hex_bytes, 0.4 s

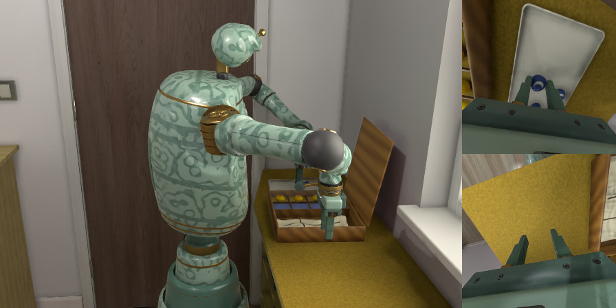R 278 670 1251, 0 100 1, -2 -1 100, 46. L 279 756 1840, 0 100 1, -3 -1 100, 29. Base. Camera 808, 0 33 94, 100 0 0

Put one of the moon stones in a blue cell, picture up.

80080080080080080095761E47465781F7FC802DAD800800800
